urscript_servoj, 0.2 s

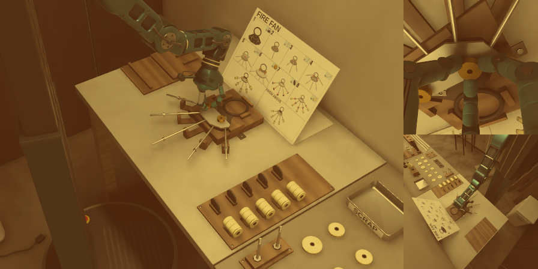R joints -24 28 42 -15 -108 -21, 423 124 64, 1 -1 -100, 70 71 0, 20, tips 0 -19 151, 15 9 151, -15 9 152. Torso joints 844. Base. Camera 13 -1200 1324, 20 67 -71, 96 -27 1
servoj([-0.4238, 0.4932, 0.7414, -0.2556, -1.8855, -0.3591])
rq_move(221)
set_thumb([0.000, -0.019, 0.151])
set_index([0.015, 0.009, 0.151])
set_middle([-0.015, 0.009, 0.152])
set_torso([0.844])
set_base([0.000, 0.000, 0.0000])

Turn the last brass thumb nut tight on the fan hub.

servoj([-0.3353, 0.5258, 0.6854, 0.0424, -1.9062, 0.0629])
rq_move(246)
set_thumb([0.000, -0.007, 0.146])
set_index([0.000, 0.000, 0.143])
set_middle([0.001, -0.002, 0.142])
set_base([0.000, 0.000, -0.0001])
